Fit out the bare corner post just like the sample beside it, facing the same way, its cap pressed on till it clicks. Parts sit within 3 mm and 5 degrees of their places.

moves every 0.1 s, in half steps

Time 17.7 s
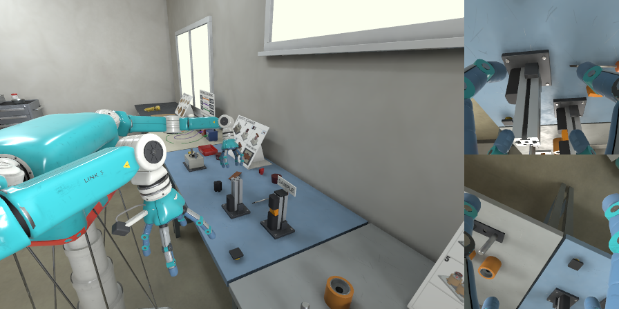C522 R471590347524597498494504600126t500427623i572500623m500572623r428500623e419545288 L501617510514591461545529584082t500548623i548500623m500452623r452500623e422575544

hold
B504500498
B515500491
B530499480
L510500497 B542499471
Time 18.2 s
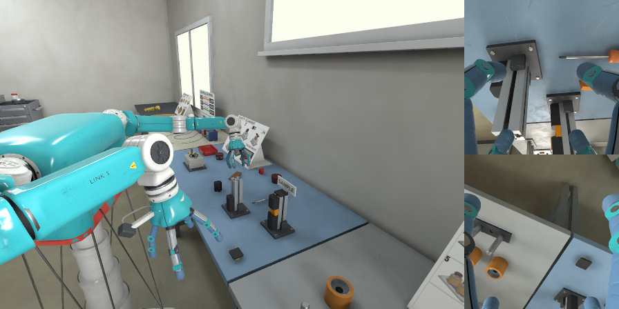C522 R478590343524597497497504600126t500427623i572500623m500572623r428500623e423545287 L513617506513591461548529583082t500548623i548500623m500452623r452500623e432575543

B550499467
B552498465
L496496500 B547497471
B538496483
L495496503 B525495496
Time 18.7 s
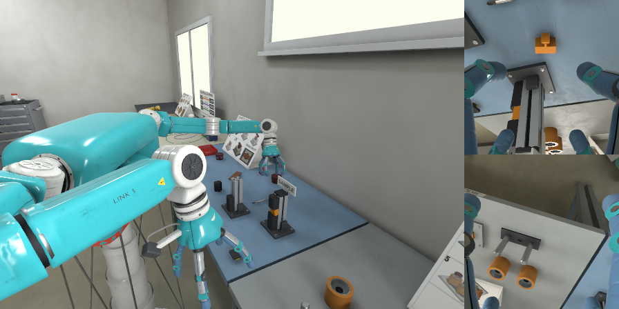C522 R492591330523597494511504599126t500427623i572500623m500572623r428500623e429545282 L549618486507591460559529575082t500548623i548500623m500452623r452500623e473575534

hold
hold
hold
hold
hold
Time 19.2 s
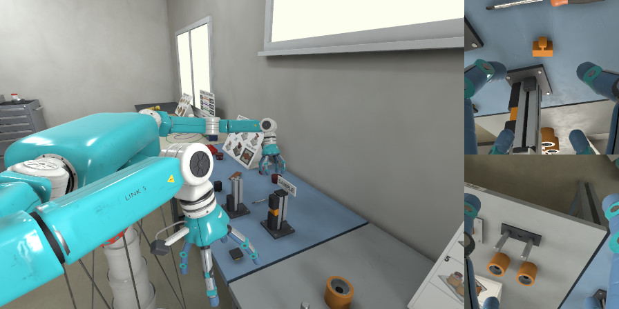C522 R494590332523597495509504600126t500427623i572500623m500572623r428500623e433545282 L547617490508591460557529577082t500548623i548500623m500452623r452500623e474575535

hold
hold
hold
hold
hold
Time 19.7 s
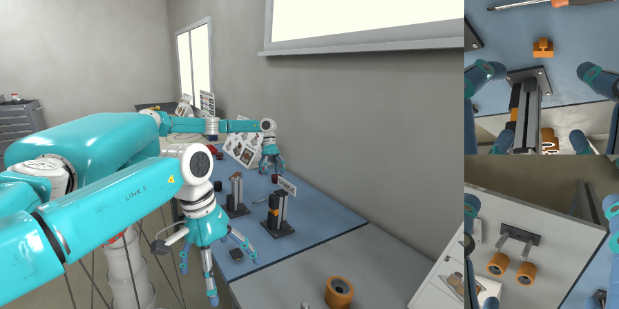C522 R494591333524597495508504600126t500427623i572500623m500572623r428500623e433545282 L547617490508591460557529577082t500548623i548500623m500452623r452500623e473575535

L500502491t500499500i499500500m500501500r501500500 B500500500
L503510480t500494500i491500500m500509500r508500500
L504528470t500497500i497500500m500502500r503500500
L510552465t500493500i491500499m500509499r509500499
L511568462t500501500i502500500m500498500r499500500
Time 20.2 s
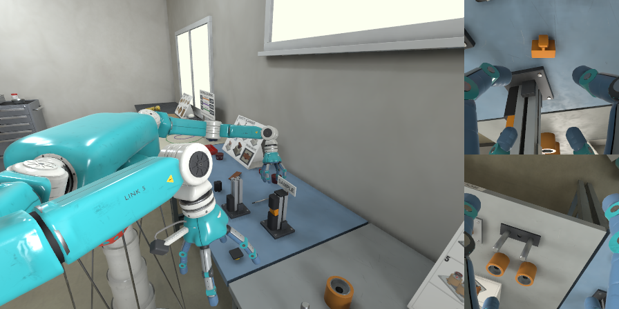C522 R494591333524597495508504600126t500427623i572500623m500572623r428500623e433545282 L549627483508591460557529577070t500543623i541500623m500459623r458500623e475579530

L508574461t500501500
L505570463
L506560469
L503544477
L503526485
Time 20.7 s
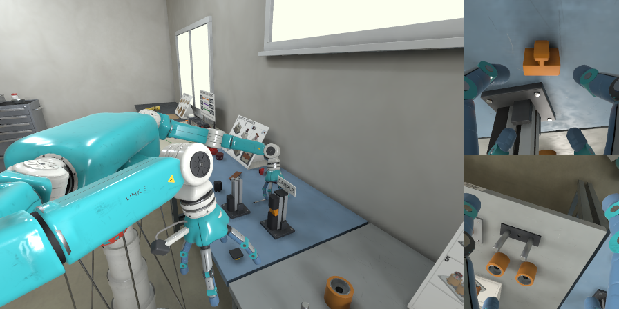C522 R494591333524597495508504600126t500427623i572500623m500572623r428500623e433545282 L551644475508591460557529577076t500545623i545500623m500455623r456500623e478587521

L501512493
hold
hold
hold
L500504491
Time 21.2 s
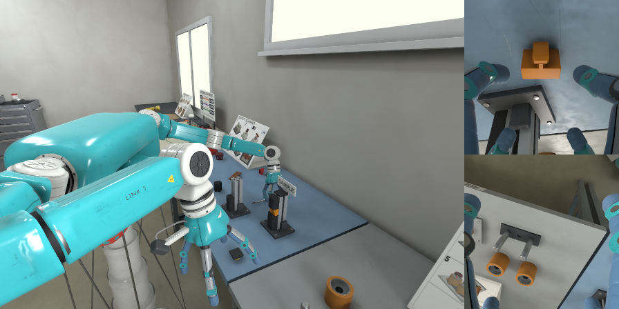C522 R494590333524597495508504600126t500427623i572500623m500572623r428500623e433545282 L551645474508591460557529577076t500545623i545500623m500455623r456500623e478588519

L501514481501498502500
L501520481
L501520486
L501518493
L498514497
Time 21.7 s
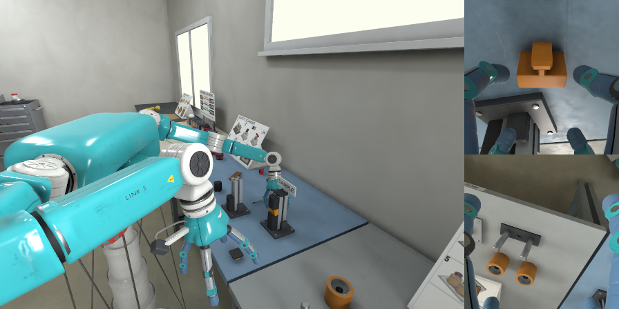C522 R494590333524597495508504600126t500427623i572500623m500572623r428500623e433545282 L552651470508591460556529577076t500545623i545500623m500455623r456500623e479590514

L497508499
L498502501
L500498500
hold
hold
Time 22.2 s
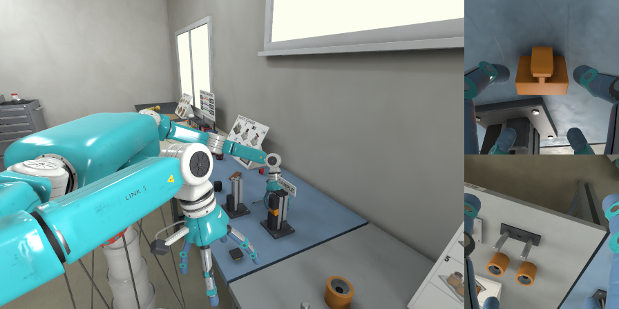C522 R494590333524597495508504600126t500427623i572500623m500572623r428500623e433545282 L552653470508591460556529577076t500545623i545500623m500455623r456500623e479590513

Lt500496500i496500500m500504500r504500500
Lt500488500i488500500m500512500r512500500
Lt500488500i488500500m500512500
Lt500488500i488500500m500512500r512500500
Lt500498499i497500499m500503499r503500499
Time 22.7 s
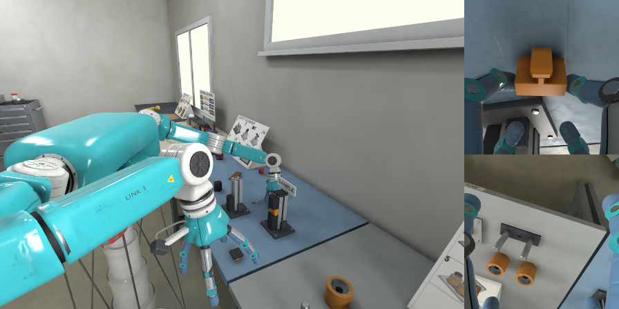C522 R494590333524597495508504600126t500427623i572500623m500572623r428500623e433545282 L552653470508591460556529577052t500533623i535500624m500468623r468500623e479590513

Lt500493498i489500497m500510497r510500497
Lt500487495i479500492m500517493r518500493
Lt500483494i475500491m500521492r522500491
Lr515500493
L498488501t500481494i475500491m500510497r509500497
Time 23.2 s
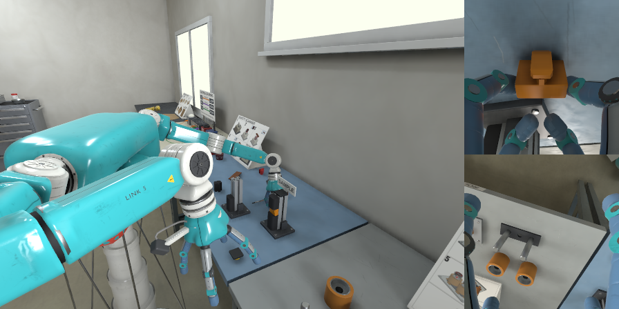C522 R494590333524597495508504600126t500427623i572500623m500572623r428500623e433545282 L552652470508591460556529577030t500532622i532500622m500488615r488500615e479590513

L497480499t500482494m500504499r503500500
L497470499m500501501
L498464501
L498464501
L499468498
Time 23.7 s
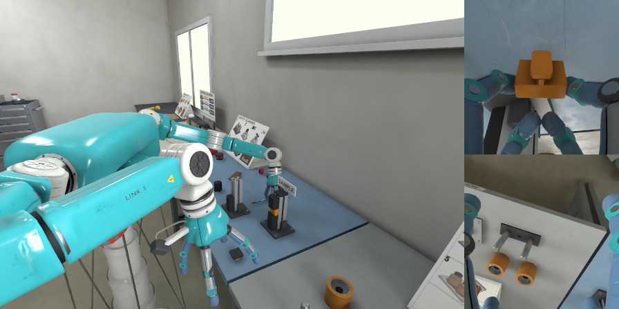C522 R494590333524597495508504600126t500427623i572500623m500572623r428500623e433545282 L552645470508591460556529577027t500531622i533500623m500490616r490500615e479587516

L500480500
hold
hold
hold
L494484515
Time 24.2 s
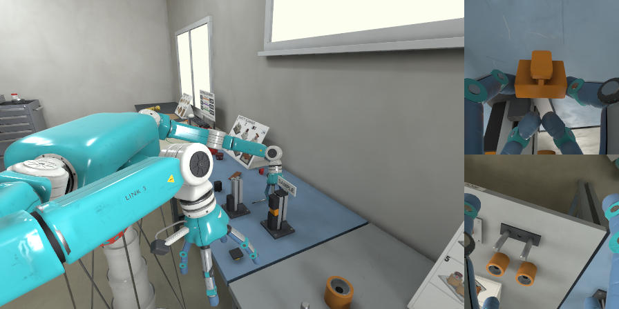C522 R494591333524597495508504600126t500427623i572500623m500572623r428500623e433545282 L552643470508591460556529577027t500531622i533500623m500490616r490500615e479587516

L492470530500502500500
L483458548500510500500
L473456563500520500500
L459464578503534501500
L446476583504550500500
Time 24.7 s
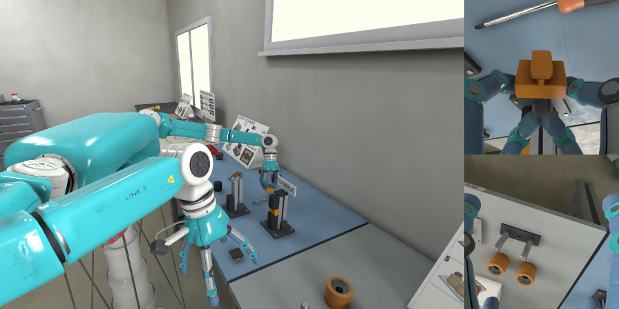C522 R494590333524597495508504600126t500427623i572500623m500572623r428500623e433545282 L544635487500592461571527565027t500531622i533500623m500490616r490500615e475582529

L435494580504560500500
L427512575505562502500
L427528571504560500500
L428540563504552500500
L439548550503536501500
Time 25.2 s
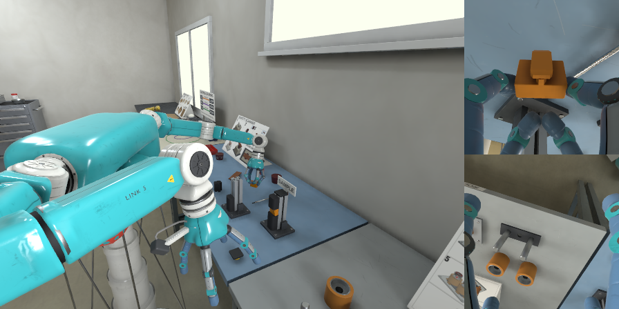C522 R494590333524597495508504600126t500427623i572500623m500572623r428500623e433545282 L524642507482594471594525521027t500531622i533500623m500490616r490500615e466582542

L453550538502518499500
L469544522502508499500
L484534512500502500500
L493522504
L498512501
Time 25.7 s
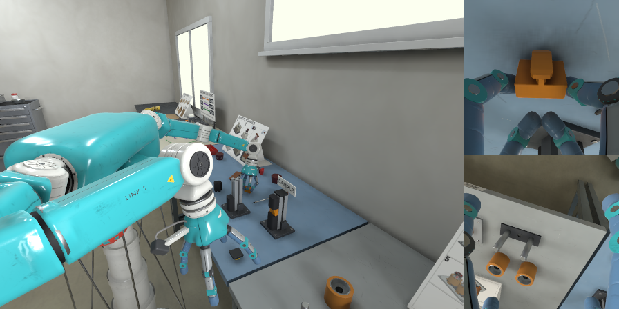C522 R494590333524597495508504600126t500427623i572500623m500572623r428500623e433545282 L519653511480594472596525516027t500531622i533500623m500490616r490500615e460586545

L498504501
L498500501t500487496i480500494
Lt500495499i493500499
Lt500501500i501500500m500499500r499500500
Lt500502500i502500500m500498501r498500501
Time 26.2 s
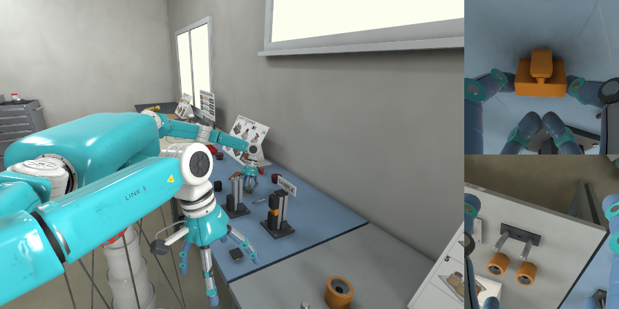C522 R494590333524597495508504600126t500427623i572500623m500572623r428500623e433545282 L519653511480594472596525516029t500532623i534500623m500490616r490500615e460587545

Lt500503500i502500500m500496501r496500501
Lt500503500i503500500m500495501r495500501
Lt500513500i512500500m500476505r476500506
Lt500518500i517500500m500470506r470500507
Lt500512500i512500500m500472505r472500505
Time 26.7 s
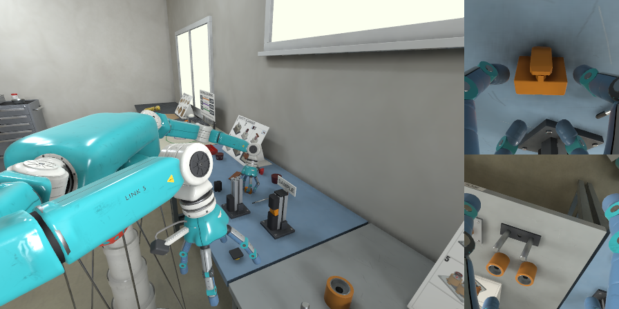C522 R494590333524597495508504600126t500427623i572500623m500572623r428500623e433545282 L519653511480594472596525516068t500548623i548500624m500466622r467500622e460587545

Lt500503500i503500500m500482502r482500502
Lr490500500
Lm500495500
L499498498502500499500r497500500
L496496497511502491500
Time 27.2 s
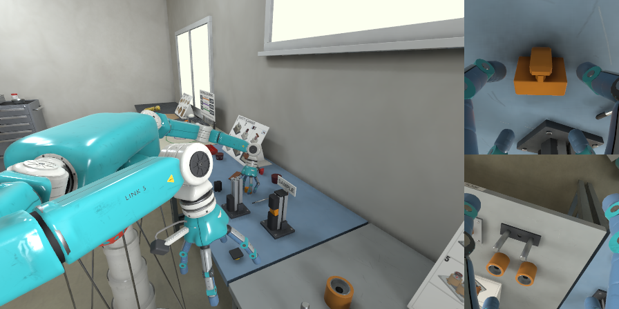C522 R494590333524597494508504600126t500427623i572500623m500572623r428500623e433545282 L519654511481595473596524516081t500548623i548500624m500453623r453500623e460587545

L494492494521502484500
L492492493531502478500e485490518
L491494491540502473500
L492496493539504471500
L495498496534504474500
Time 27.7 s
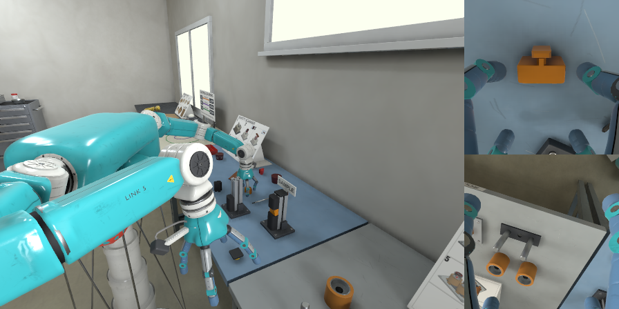C522 R494590332524597495508504600126t500427623i572500623m500572623r428500623e433545282 L518653510504600505598495517081t500548623i548500624m500453623r453500623e458584549

L496500497524502482500
L498500497516502488500
hold
hold
hold
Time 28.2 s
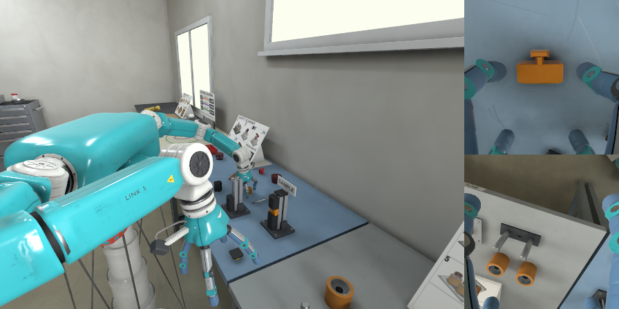C522 R494590333524597495508504600126t500427623i572500623m500572623r428500623e433545282 L518654510511598516598487515081t500548623i548500624m500453623r453500623e458584548

L500504504500498500500
L501510506
L500510504
L501506502
L500502500
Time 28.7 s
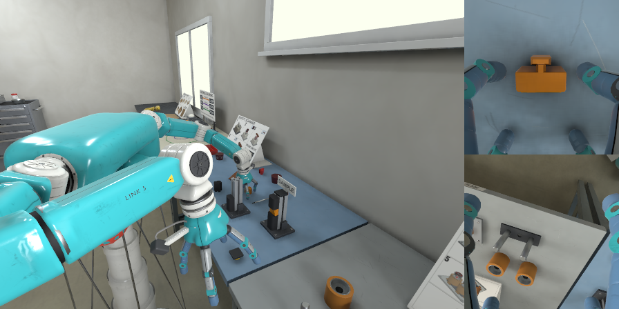C522 R494590333524597495508504600126t500427623i572500623m500572623r428500623e433545282 L518656511511598516598487516081t500548623i548500624m500453623r453500623e458585548

L498500501
hold
Lt500492500i492500500m500508500r509500500
L500496500t500488500i489500500m500512500r512500500
Lt500488500i489500500m500512500r512500500
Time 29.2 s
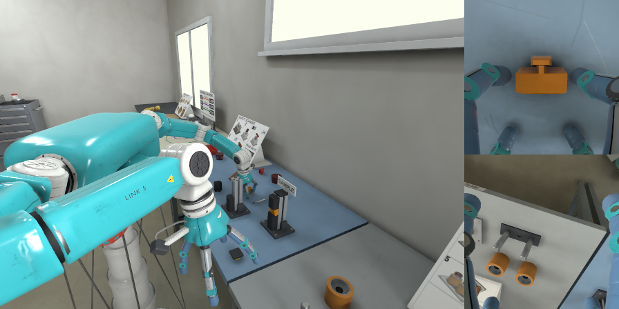C522 R494590333524597495508504600126t500427623i572500623m500572623r428500623e433545282 L518657511511598516598487516065t500539623i541500624m500460623r461500623e458586548

Lt500488500i488500500m500512500r512500500
Lt500489500i487500500m500512500r511500500
Lt500497499i495500499m500505499r504500499
Lt500492497i487500495m500511496r510500496
Lt500486494i477500491m500517492r518500492
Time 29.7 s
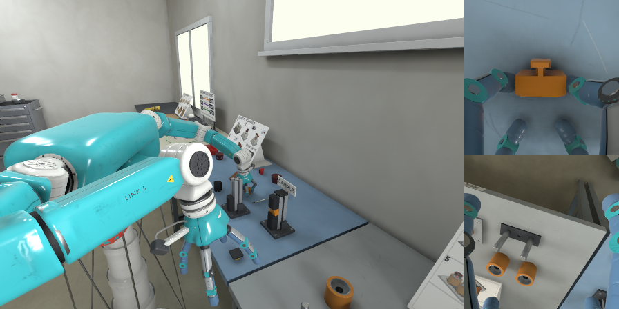C522 R494590333524597494508504600126t500427623i572500623m500572623r428500623e433545282 L518657511511598516598487516044t500532623i534500623m500474621r474500621e458586548

Lt500483493i475500490m500519491r520500491
Lm500513495r513500495
L498492501m500505499r505500499
L498484501m500500501r500500501
L500474500
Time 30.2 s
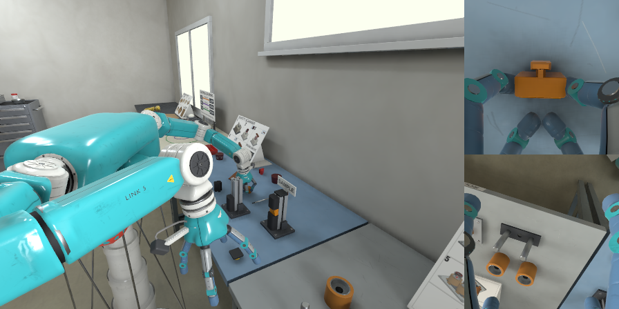C522 R494590333524597494508504600126t500427623i572500623m500572623r428500623e433545282 L518655511511598516598487516028t500531622i533500623m500489616r489500616e458585548

L499466498
L497464499
L498466501
L500474500
L500486500
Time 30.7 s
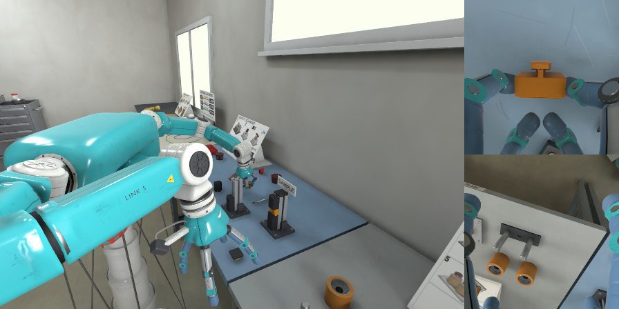C522 R494590333524597495508504600126t500427623i572500623m500572623r428500623e433545282 L518648511511598516598487516028t500531622i533500623m500488616r489500616e458581549

hold
hold
L497478499
L496458497500502500500
L494436494501508497500
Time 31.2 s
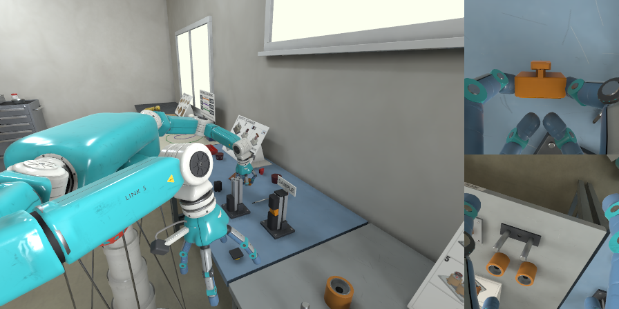C522 R494590333524597494508504600126t500427623i572500623m500572623r428500623e433545282 L518642510511598516598487514028t500531622i533500623m500488616r489500616e458579550

L491420489502514499500
L486408478502518499500
L479404466502524499500
L469410453502526499500
L463418443502528499500
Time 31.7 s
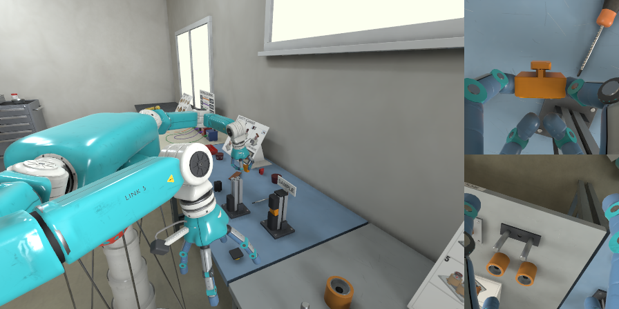C522 R494590333524597494508504600126t500427623i572500623m500572623r428500623e433545282 L512618501516598515599485493028t500530622i533500623m500488616r489500616e459569552

L457430432502528499500
L451442424502528499500
L448458419502526499500
L447476417501522497500e539480462
L452496426501514497500e538486461
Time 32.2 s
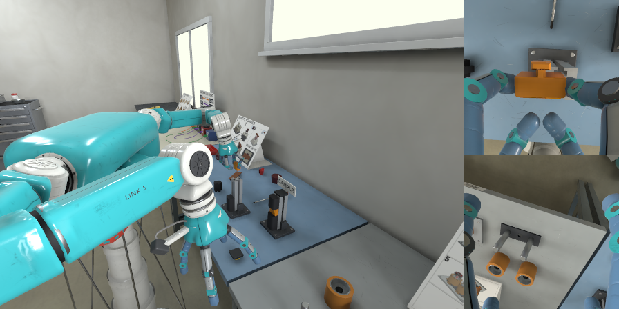C522 R494590333524597494508504600126t500427623i572500623m500572623r428500623e433545282 L499607480522597512594483470028t500530622i533500623m500488616r489500616e467564545

L460510440500506500500e533508461
L473520460e523520471
L487522480e510518485
L493516492e503512494
L496506497
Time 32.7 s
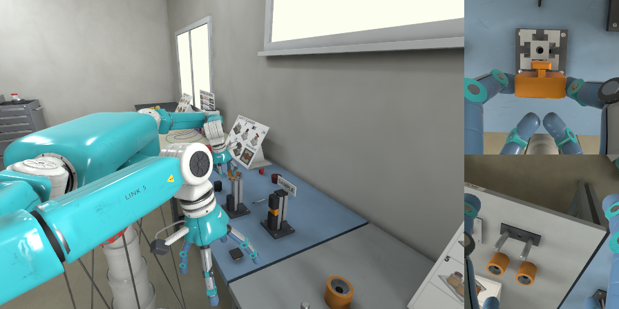C522 R494590333524597494508504600126t500427623i572500623m500572623r428500623e433545282 L494613472522597512593483468028t500530622i533500623m500488616r489500616e473567538

hold
hold
hold
L497506502501502497500
L495514503
L495512503
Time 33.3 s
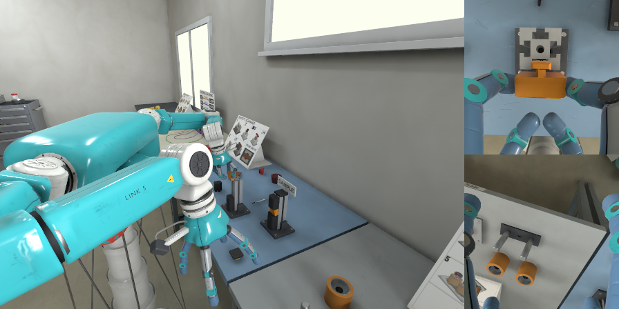C522 R494590332524597495508504600126t500427623i572500623m500572623r428500623e433545282 L494615472523597512593482468028t500530622i533500623m500488616r489500616e472568538

L497506502
L498504501
L500506500
L500506500
L500506500
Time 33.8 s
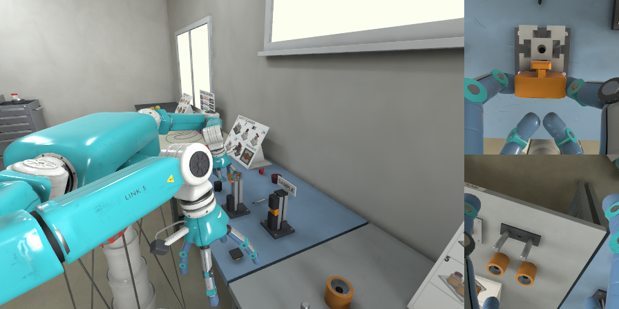C522 R494590333524597494508504600126t500427623i572500623m500572623r428500623e433545282 L494617473523597512593482468028t500530622i533500623m500488616r489500616e472570539

hold
hold
hold
L498508501
L498522501
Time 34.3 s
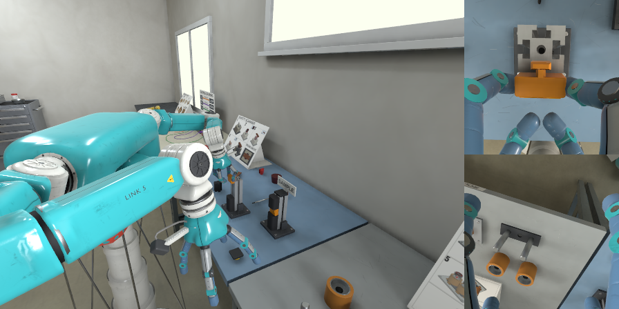C522 R494590332524597495508504600126t500427623i572500623m500572623r428500623e433545282 L494619473523597512593482468028t500530622i533500623m500488616r489500616e471571539

L498536501
L500548500
L499554498
L500552500
L498538501
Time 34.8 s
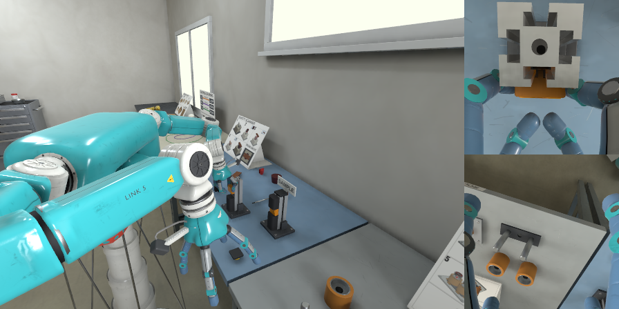C522 R494590333524597495508504600126t500427623i572500623m500572623r428500623e433545282 L494633473522597512593482468028t500530622i533500623m500488616r489500616e470578538

L498522501
L498514501
L500506500t500489497i482500494
L500500500t500496499i494500499
Lt500501500i501500500m500499500r499500500
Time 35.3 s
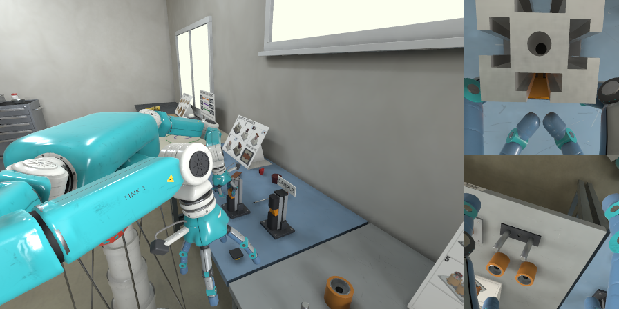C522 R494590333524597495508504600126t500427623i572500623m500572623r428500623e433545282 L494637473523597512593482468029t500531622i534500623m500488616r489500616e469581538

Lt500502500i502500500m500498500r498500500
L500498500t500503500i503500500m500496501r496500501
Lt500504500i503500500m500495501r495500501
Lt500513500i512500500m500477505r477500505
Lt500517500i517500500m500471506r471500506
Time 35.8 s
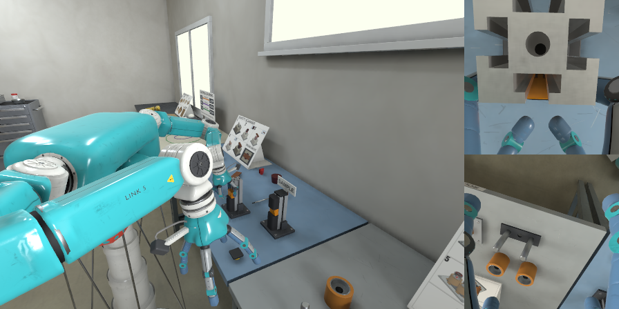C522 R494590333524597495508504600126t500427623i572500623m500572623r428500623e433545282 L494637473523597512593482468051t500541623i542500623m500476619r476500619e469581538

Lt500511500i511500500m500474505r473500505
Lt500504501i503500500m500483503r483500503
Li498500500m500491501r491500501
hold
hold
hold
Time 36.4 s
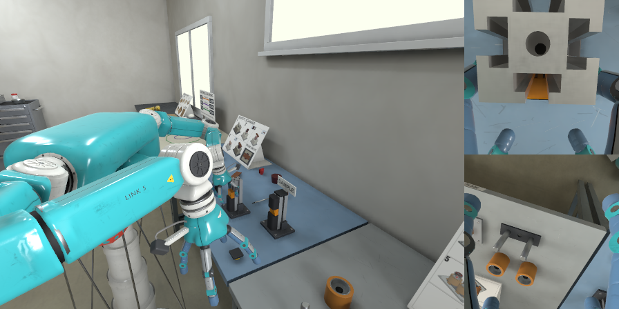C522 R494590333524597495508504600126t500427623i572500623m500572623r428500623e433545282 L494637473523597512593482468081t500548624i548500623m500454623r454500623e469581538

L492478498t500501500i501500500m500498500r498500500
L484456493500502500500m500498500
L482432487500512500500r498500500
L483414486500526500500
L498398488500542500500
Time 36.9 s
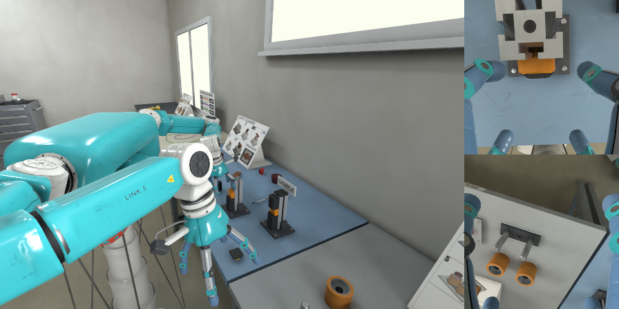C522 R494590332524597494508504600126t500427623i572500623m500572623r428500623e433545282 L491624470524597509589482458083t500549624i549500623m500452623r452500623e471574538

L516394491500550500500
L546404500500552500500
L574422514500554500500
L587454536500556500500
L583484559500558500500
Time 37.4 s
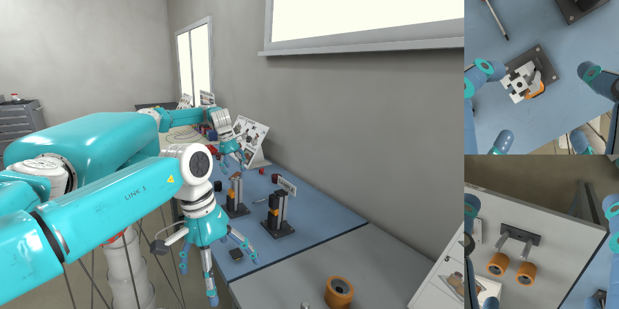C522 R494590332524597495508504600126t500427623i572500623m500572623r428500623e433545282 L506602473525597497558482420084t500549624i549500623m500452623r451500623e469560543

L552516581500562500500
L516538594500564500500
L481548598499560498500
L458550592499552498500
L445550586500546500500
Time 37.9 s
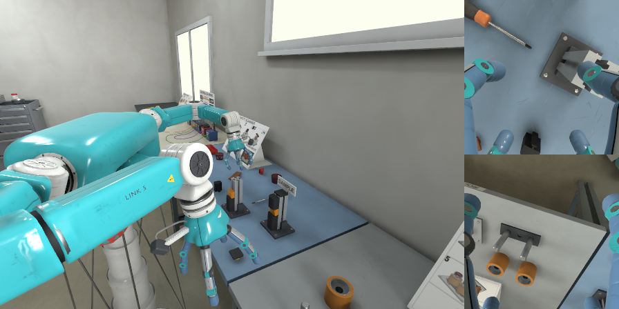C522 R494590333524597495508504600126t500427623i572500623m500572623r428500623e433545282 L508612497520597483507481402084t500549624i549500623m500452623r451500623e448559560

L437552581500542500500
L433554577500538500500
L430554571500536500500
L431556569500532500500
L433558565501528502500
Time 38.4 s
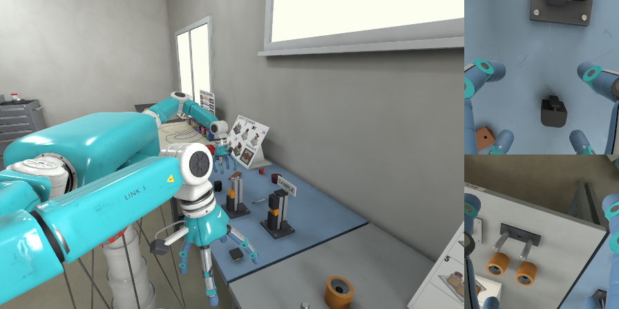C522 R494590333524597495508504600126t500427623i572500623m500572623r428500623e433545282 L490629518513596477473481405084t500549624i549500623m500452623r451500623e427549567

L442560556501522502500
L454558541500512500500
L472550527
L485536515
L493518504
